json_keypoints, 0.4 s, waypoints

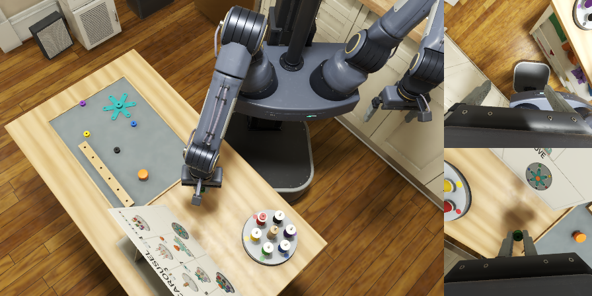R 473 -321 122, 0 0 -100, -6 -100 0, 19. L 319 205 294, 0 0 -100, 0 -100 0, 110. Base. Camera 874 -314 1185, -45 5 -89, 1 100 5
{"right": {"points": [472.9, -320.8, 241.5, 473.8, -301.9, 121.4, 471.6, -340.5, 121.6]}, "left": {"points": [318.5, 204.9, 414.1, 318.7, 139.9, 294.1, 318.8, 269.9, 294.1]}, "base": [0.0, 0.0, 0.000]}

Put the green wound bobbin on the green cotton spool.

{"right": {"points": [572.5, -212.5, 261.3, 573.1, -202.5, 141.3, 572.0, -222.7, 141.3]}, "left": {"points": [318.6, 205.0, 414.0, 318.7, 140.0, 294.0, 318.8, 270.0, 294.0]}}
